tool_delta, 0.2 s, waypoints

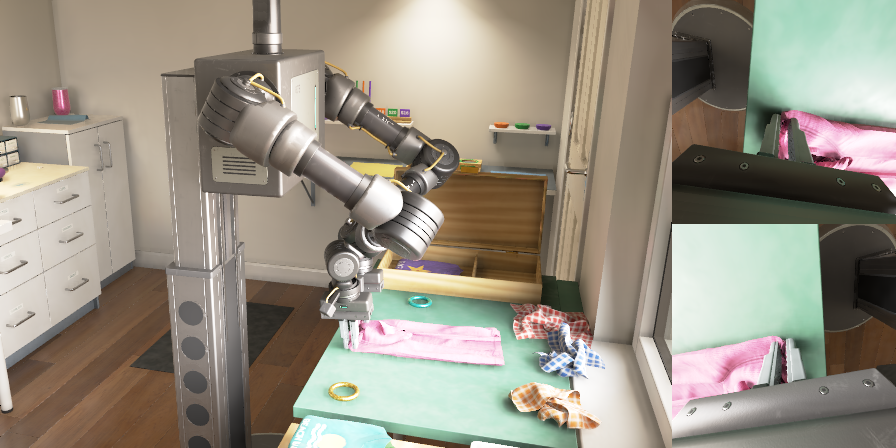R 37 726 1372, 11 99 8, -96 9 25, 9. L 67 726 1499, 6 99 -13, 96 -10 -25, 12. Base. Camera 742, 0 31 95, 100 -1 0

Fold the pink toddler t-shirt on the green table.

R500500501500499500497 L500500501501500500496
